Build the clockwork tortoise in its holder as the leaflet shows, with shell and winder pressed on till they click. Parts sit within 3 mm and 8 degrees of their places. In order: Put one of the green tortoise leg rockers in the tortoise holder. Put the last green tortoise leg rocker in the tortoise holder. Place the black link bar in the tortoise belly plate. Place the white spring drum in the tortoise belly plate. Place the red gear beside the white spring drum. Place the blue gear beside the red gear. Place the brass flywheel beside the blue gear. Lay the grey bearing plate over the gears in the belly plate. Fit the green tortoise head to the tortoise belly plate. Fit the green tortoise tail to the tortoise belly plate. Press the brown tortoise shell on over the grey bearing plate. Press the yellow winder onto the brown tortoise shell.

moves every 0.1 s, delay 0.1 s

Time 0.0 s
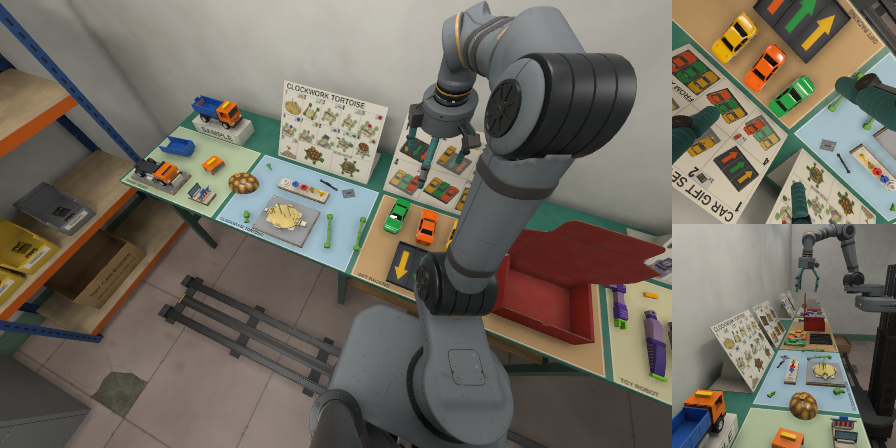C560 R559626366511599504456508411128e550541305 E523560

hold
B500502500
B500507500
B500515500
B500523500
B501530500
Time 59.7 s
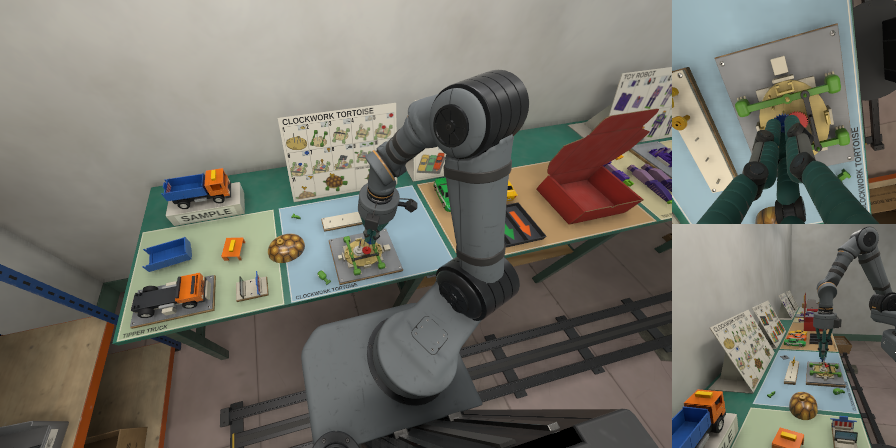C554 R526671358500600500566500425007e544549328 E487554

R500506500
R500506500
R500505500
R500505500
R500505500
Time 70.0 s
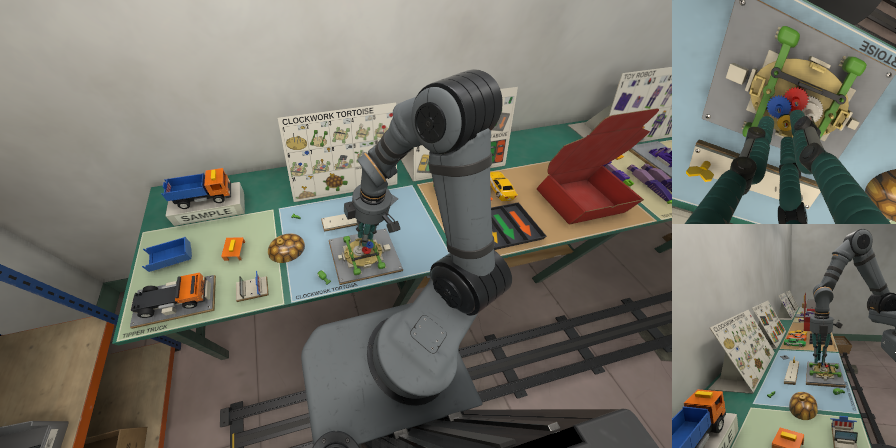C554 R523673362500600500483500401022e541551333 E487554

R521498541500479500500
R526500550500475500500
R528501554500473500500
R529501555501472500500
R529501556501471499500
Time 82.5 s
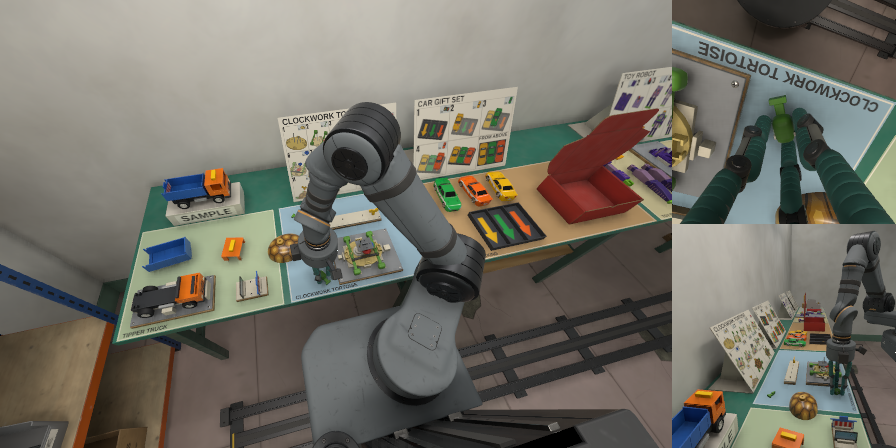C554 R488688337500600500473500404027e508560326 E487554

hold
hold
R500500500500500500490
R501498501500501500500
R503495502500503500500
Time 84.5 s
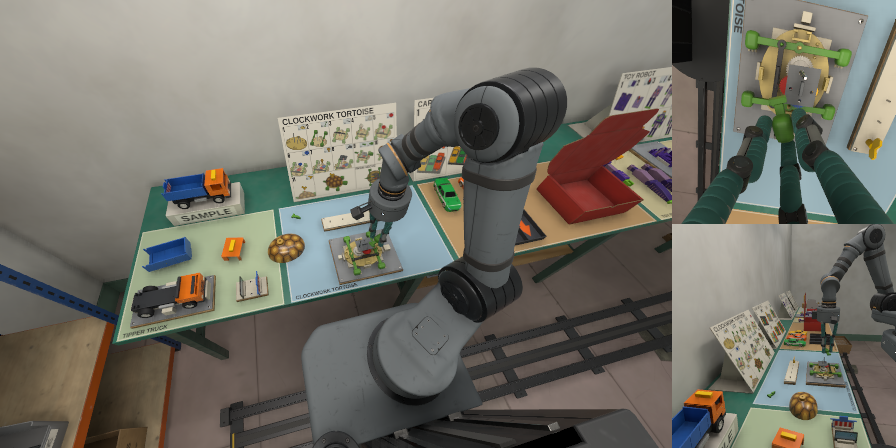C554 R535667357500600499415500552026e550547324 E487554

R521528510501523500500
R512523506501514499500
R505514503501506499500
R502506500
R500501500501500500500
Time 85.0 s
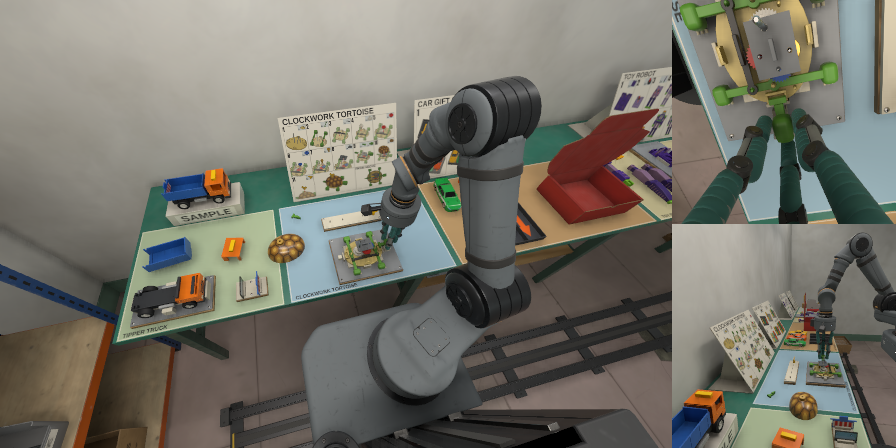C554 R542677360500600500430500571026e551552332 E487554

R500500500
hold
hold
R500502499
R500503499
R500504499
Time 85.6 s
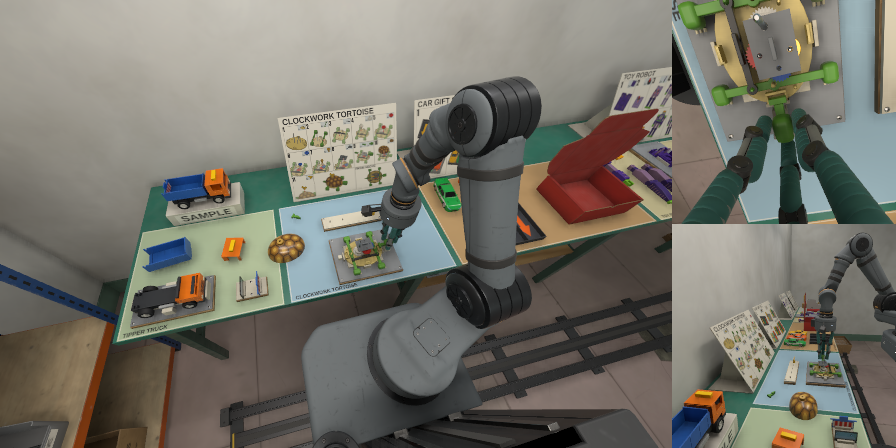C554 R542678360500600501430500571026e551552332 E487554

R500503500
R500502500
R500501500
R500501500
hold
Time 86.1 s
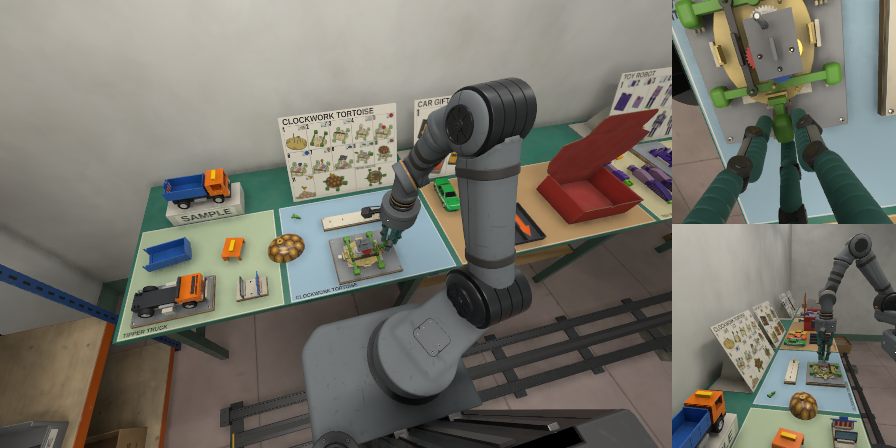C554 R542679360500600501430500571026e551553333 E487554

hold
hold
R500501500
R500502500
R500503500
R500504500
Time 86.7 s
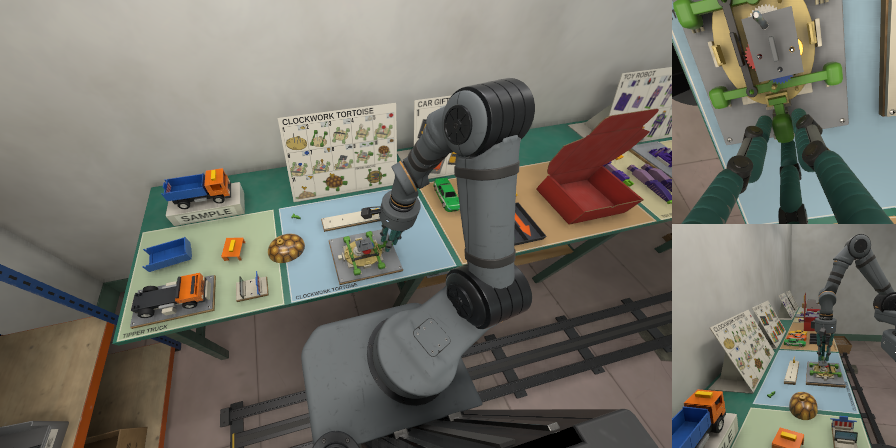C554 R542680360500600501430500571026e551554333 E487554

hold
hold
hold
R500500500499500500510
R500500500499500500508
hold
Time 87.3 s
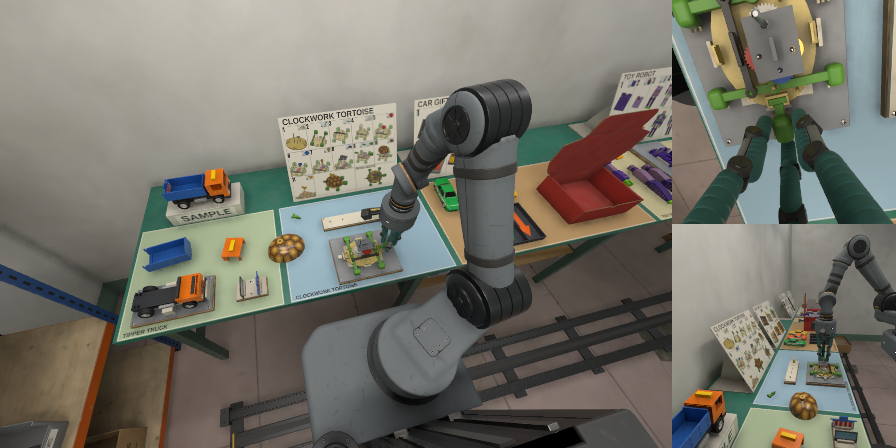C554 R542681360500600500430500571026e550554334 E487554

hold
R500498500
R500495500
R498487501
R495477502500501500500
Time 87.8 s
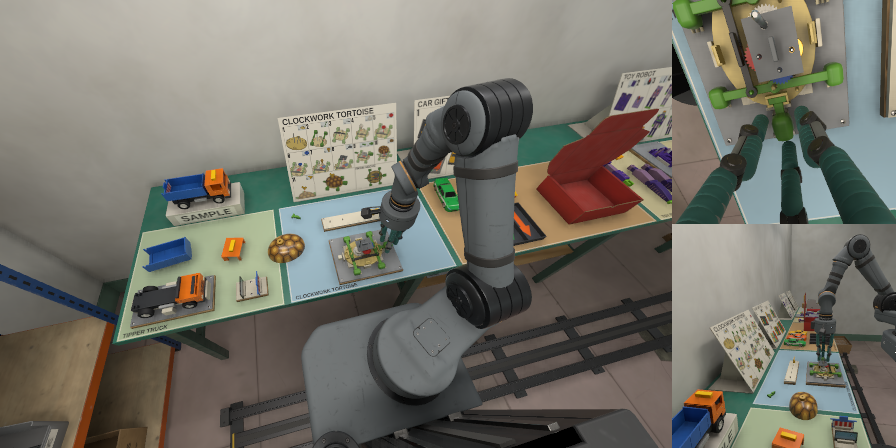C554 R542679360500600500430500571034e551553332 E487554

R486475506500503500500
R474481512500507500500
R461490517500510500500
R452496522500512500500
R449500523500514500500
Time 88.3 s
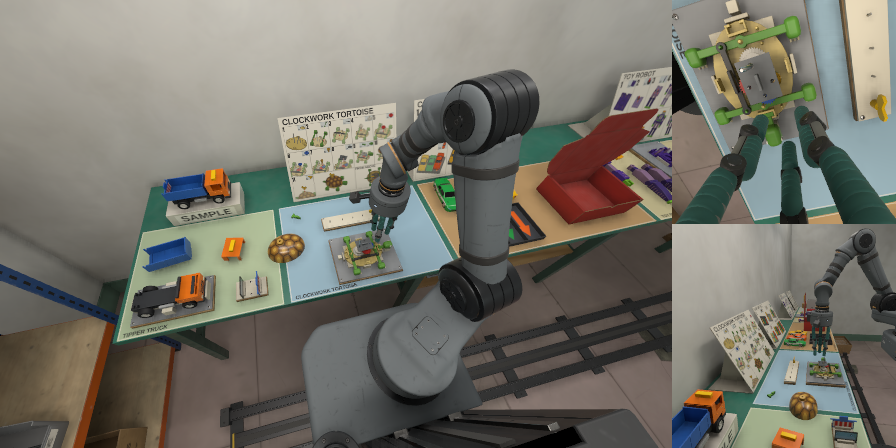C554 R528669366500600500438500579034e543551332 E487554

R448501523500514500500
R448500523500513500500
R448500523500513500500
R448500522501514500500
R448500523501514500500e467517515
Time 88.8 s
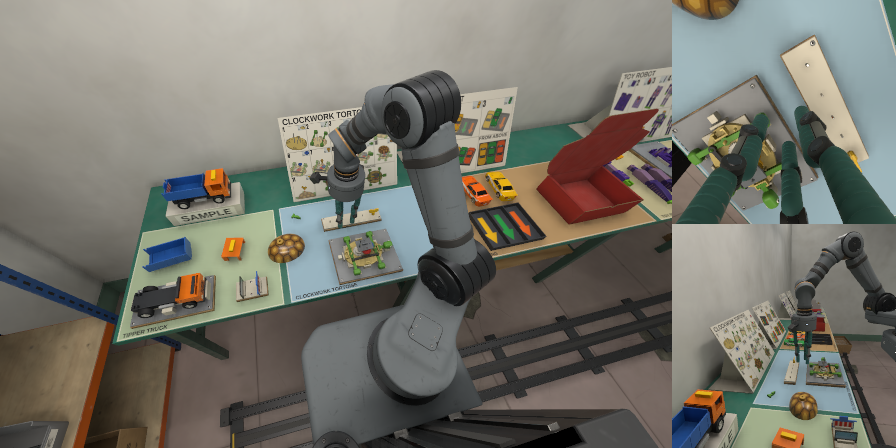C554 R501669378500600499461501592034e524557343 E487554

R448503523501513501500
R449508523501513501500
R452516522501513500500
R456524519501511500500
R468524514501508501500
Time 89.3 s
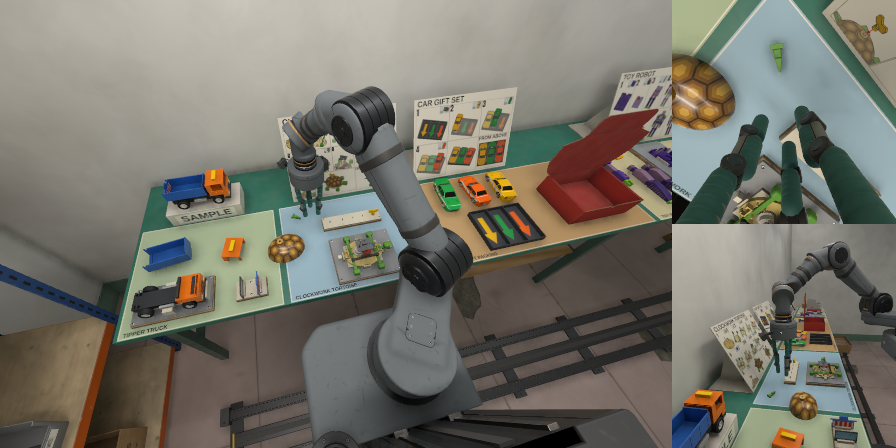C554 R474674390501600499485501599034e504571354 E487554

R482517509501505501500
R493508505
R498503502
hold
hold
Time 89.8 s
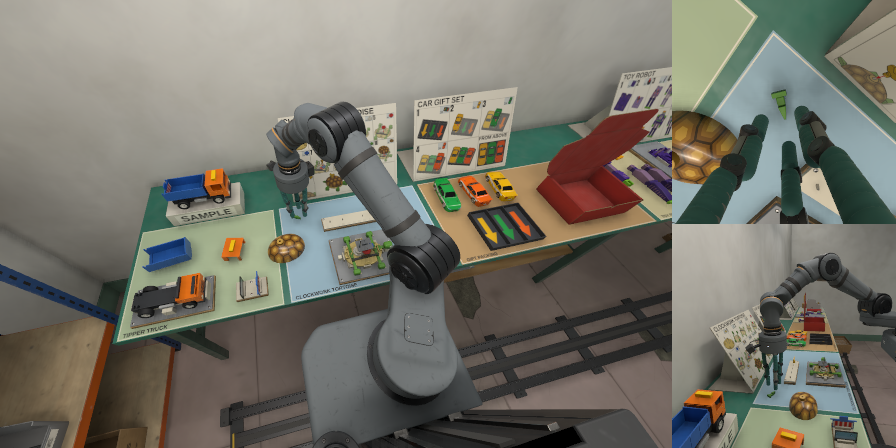C554 R466681393500600499491501600034e499576356 E487554

hold
R500500500501499500490
R499502501
R499511501500499500500
R499519501500498500500
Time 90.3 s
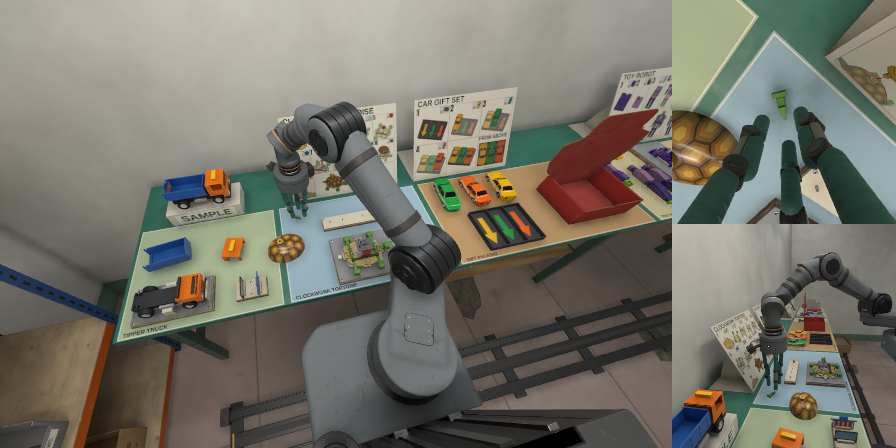C554 R466681393500600500490500599029e499576356 E487554

R499521500
R499516500
R500509500
hold
R500500500
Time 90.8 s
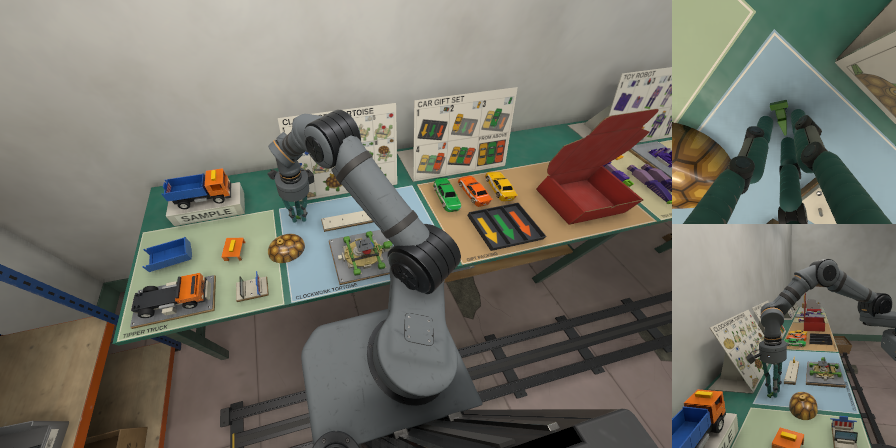C554 R466690393500600500488500599024e497581358 E487554

hold
R500500500500500500482
R500500500
hold
hold
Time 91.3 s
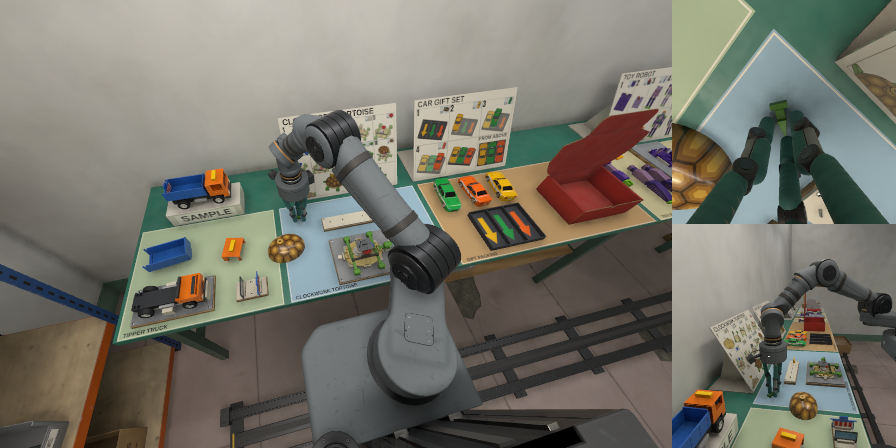C554 R466690393500600500488500599017e497581358 E487554

hold
hold
hold
hold
R500499500
R501496499500498500500
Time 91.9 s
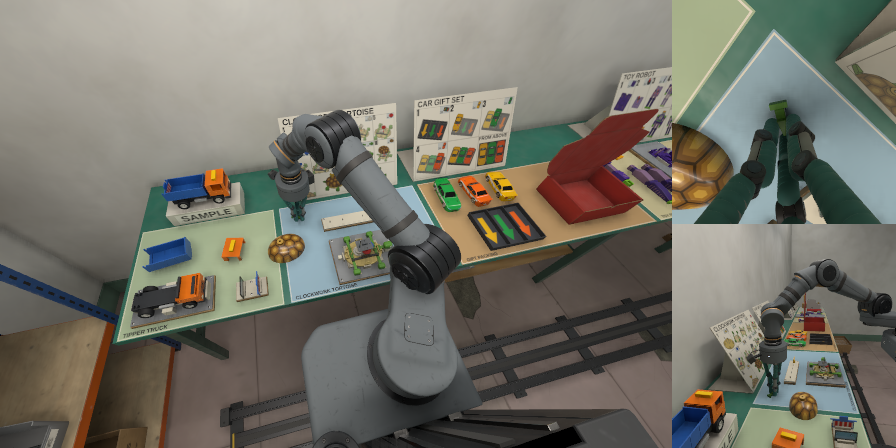C554 R466690393500600500488500599010e497581358 E487554

R502491497500494500500
R505480493500484500500
R509470489500474500500
R512467486499466500500
R514472484499461500500
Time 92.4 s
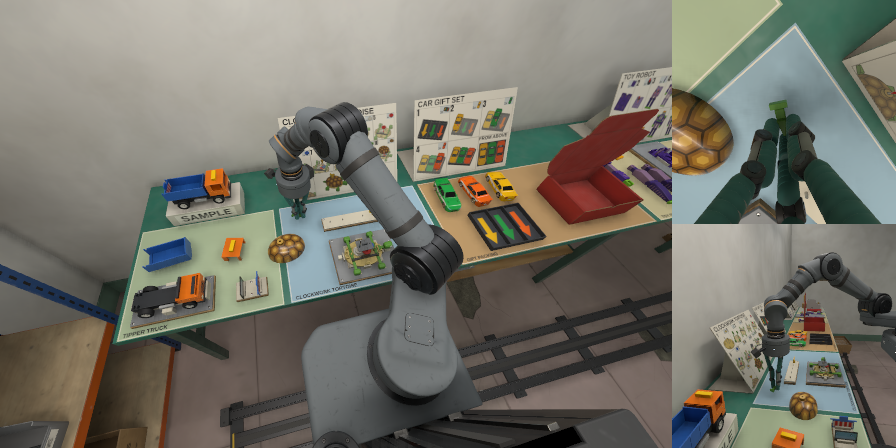C554 R468681391500600501466499594010e501574354 E487554

R514484483499459499500
R513494483499458499500
R513499483499458499500
R514500483499459500500
R514500483499459500500e513495490
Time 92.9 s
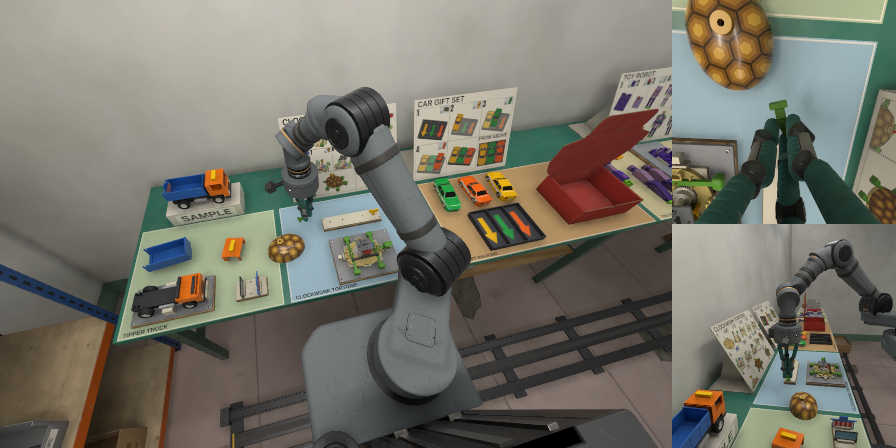C554 R476673381500600501408500538010e509563346 E487554

R514499484500458500500
R514500484500458500500
R513500483499459500500
R513500483499459499500
R514500484500458499500
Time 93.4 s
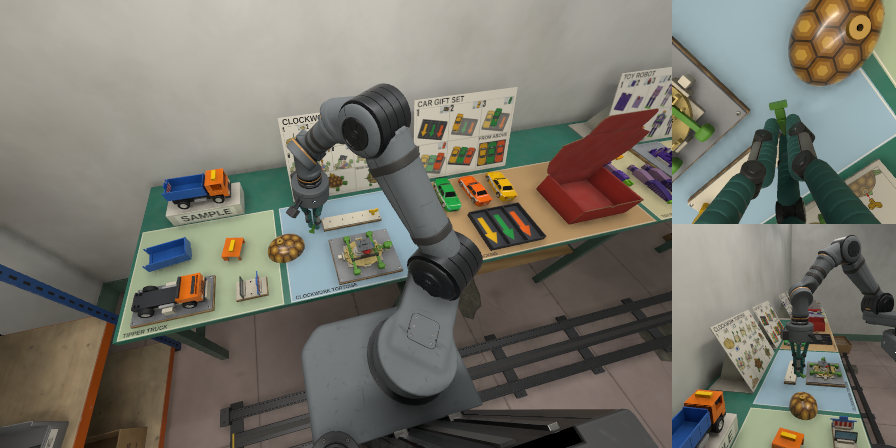C554 R483673372499600500407500463010e515559340 E487554

R514500483500458500500
R514500483499459500500
R514500483499459500500
R513501483499458499500
R513500484500458499500
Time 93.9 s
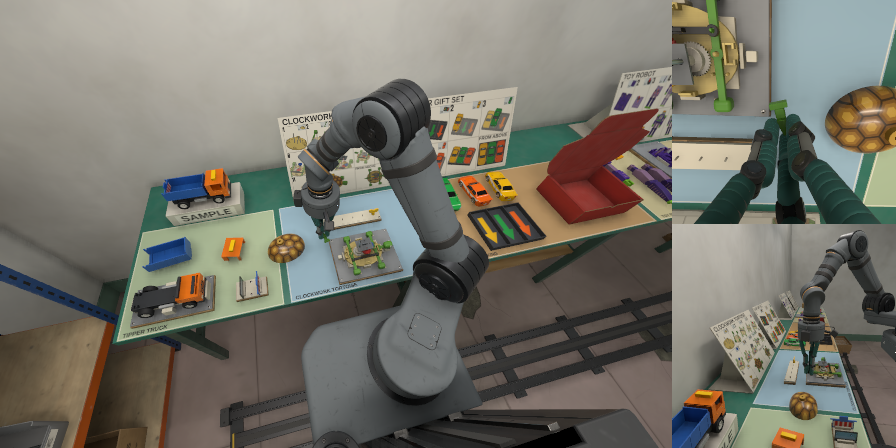C554 R491673363499600500460500408010e520555335 E487554

R514500484500459500500
R514500483499459500500
R514500483499459500500
R513500484500459500500
R512502485500462499500
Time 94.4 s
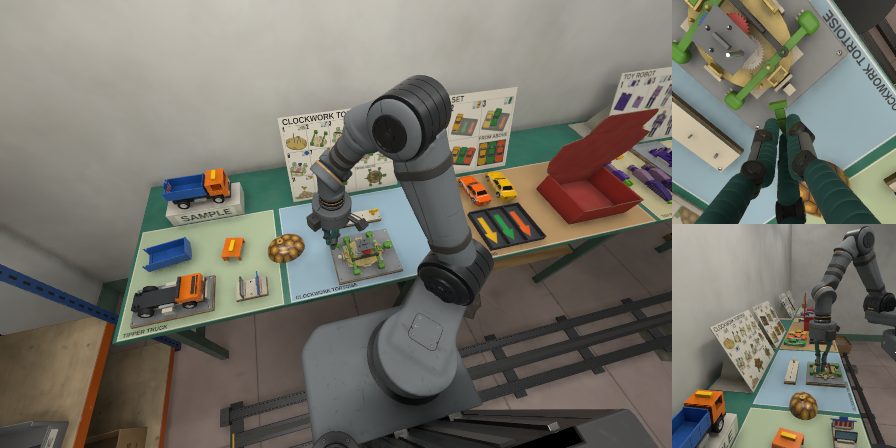C554 R498673354499600500535500406010e525552330 E487554

R510506488500470499500
R507511492499479499500
R504511496499489500500
R501507498
R500503499e502504499
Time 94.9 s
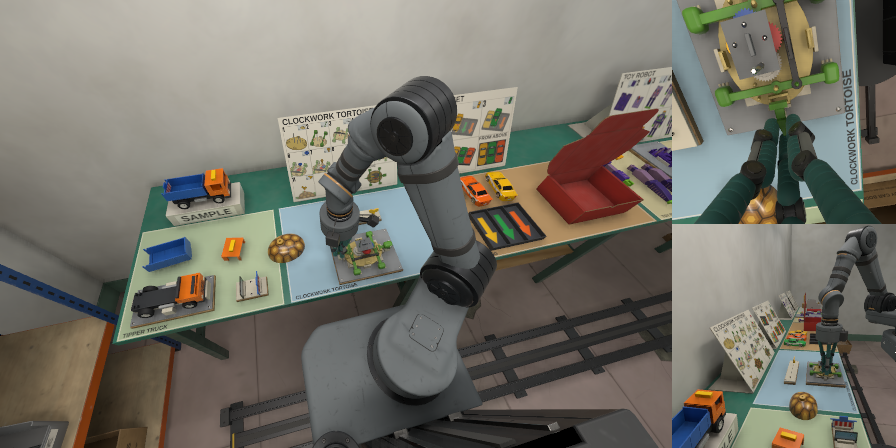C555 R502677349500600500570500428010e524553330 E487554

R500501500500500500500
hold
hold
R500502500500499500500
R500504500501498500500
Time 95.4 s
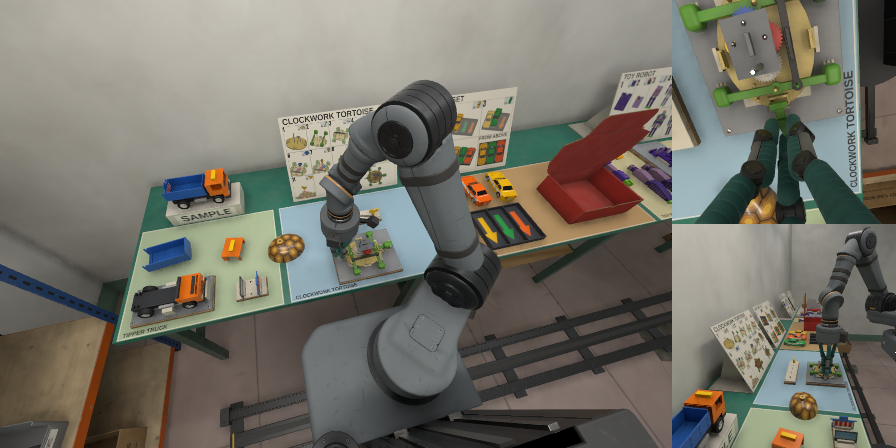C554 R502678349500600500570500429010e525553329 E487554

R500505500
R500504500
R500503500
hold
hold
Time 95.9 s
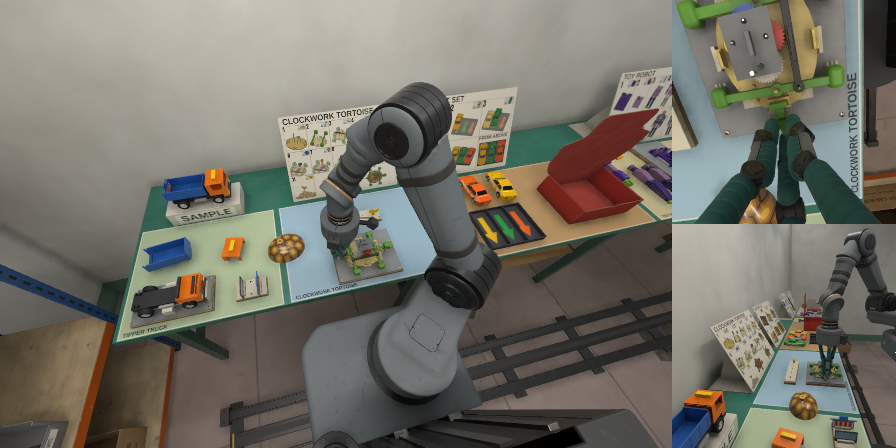C554 R502680349500600500571500430010e524555330 E487554

R500501500
R500502500
R500500500
hold
hold
hold
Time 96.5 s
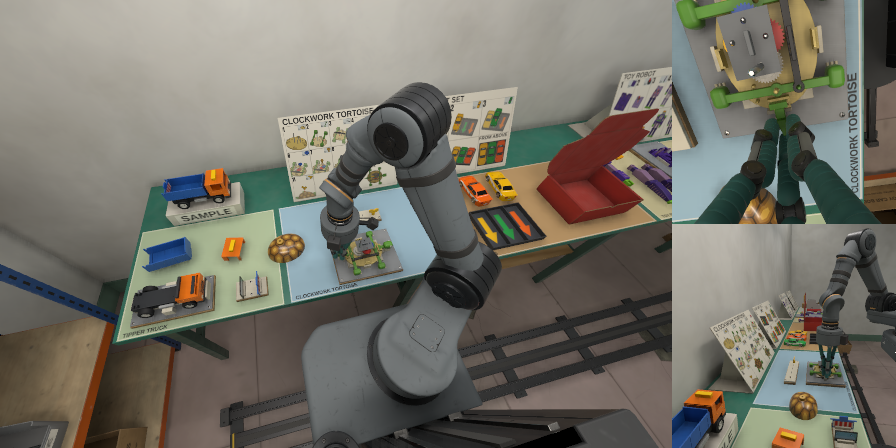C554 R502680349500600501571500430010e524555330 E487554

hold
hold
R499501499
hold
R499501499
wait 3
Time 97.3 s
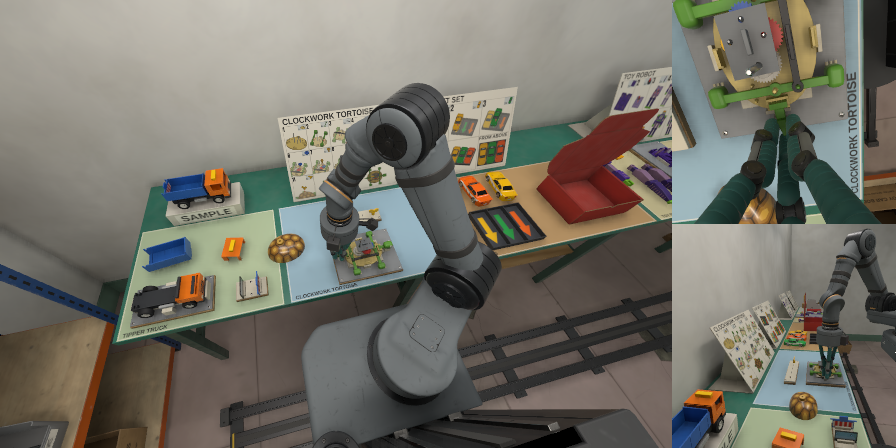C554 R501680349500600501571500430010e523555330 E487554

R500500501
hold
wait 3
R501502500
hold
R500503500
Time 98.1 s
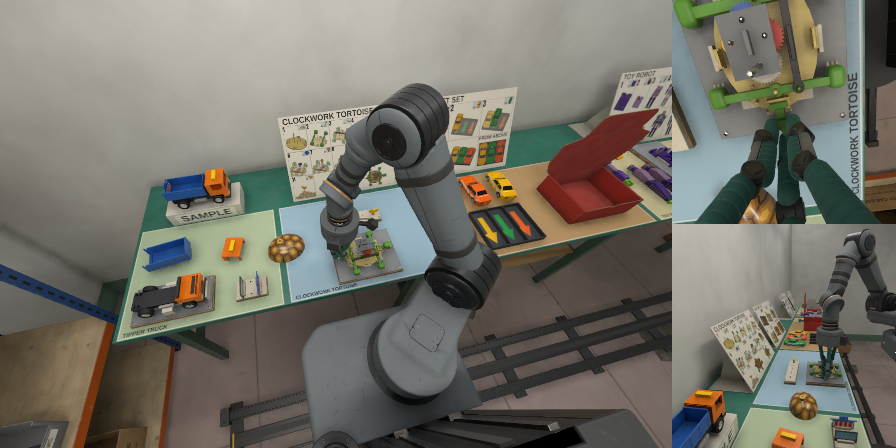C554 R502681349500600501571501430010e523555330 E487554

hold
hold
hold
R500500500500500500524
hold
hold
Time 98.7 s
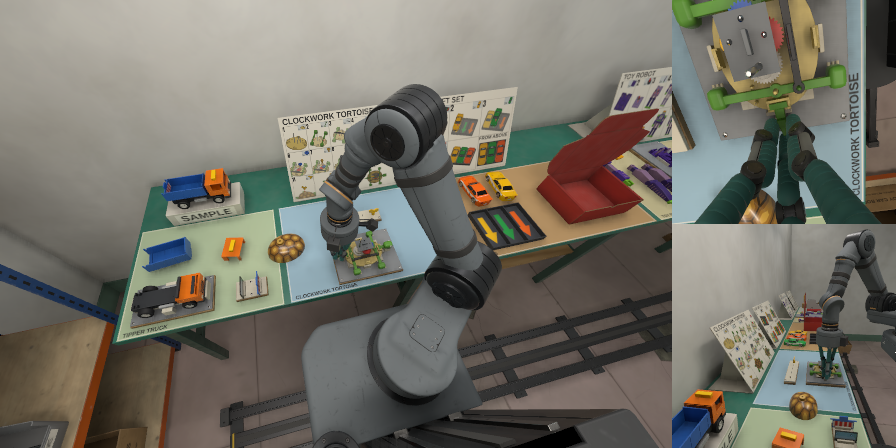C554 R501681349500600501571501430011e523555331 E487554

hold
hold
hold
hold
R500496500
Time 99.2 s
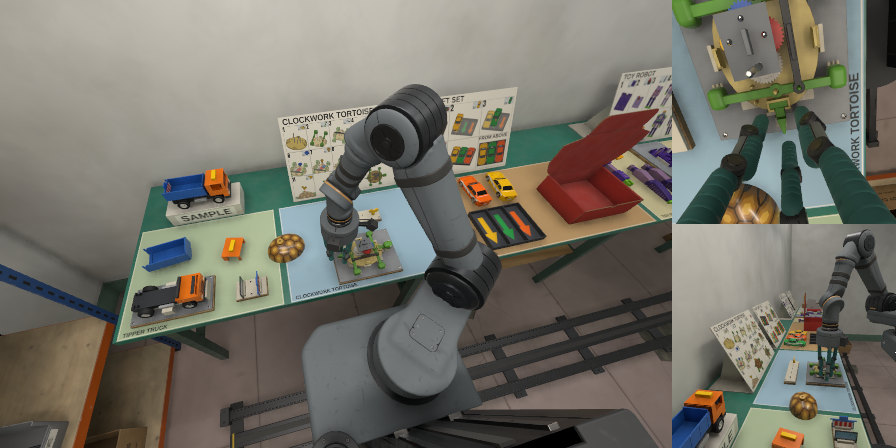C554 R501681349500600501571500430034e523556331 E487554

R498491500
R490481502500501500500
R480474505
R467476508500503500500
R456483511500504500500
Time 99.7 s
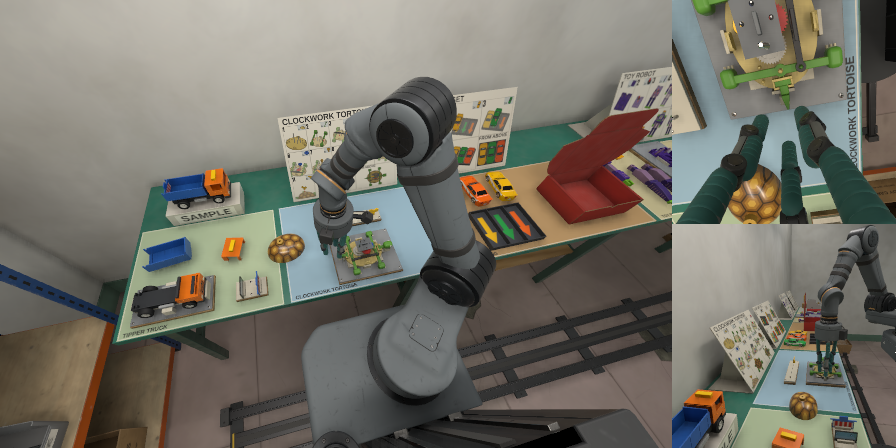C554 R493671351499600501570501428034e523552328 E487554

R449491513499504500500
R447497514499504500500
R447500514500505500500
R448500513501504500500
R454500511501504500500
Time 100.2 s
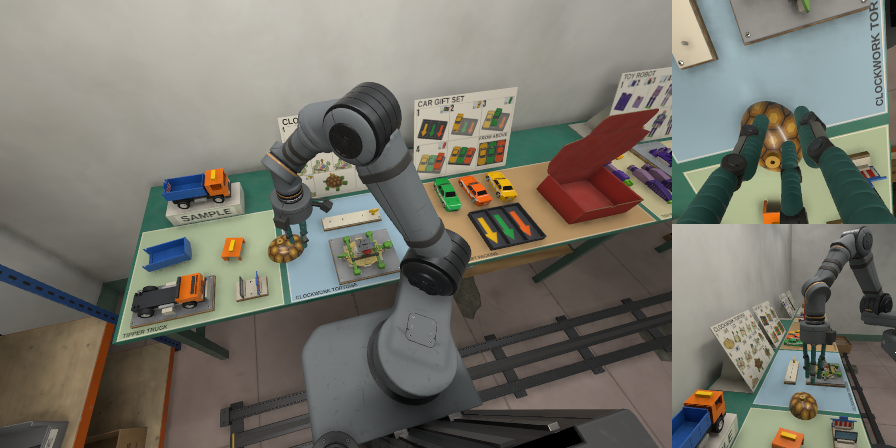C554 R466669358500600499564499423034e504558334 E487554

R461500510501503501500
R475500507501502501500
R487500503
R495500501
hold
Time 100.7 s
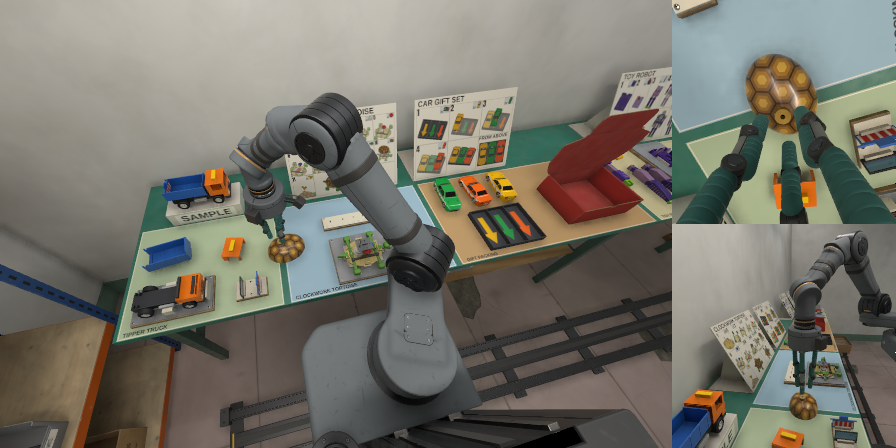C554 R454669361500600500561500421034e495562336 E487554

hold
hold
R500503500500501500500
R500508501500503500500
R500515501
R500520500
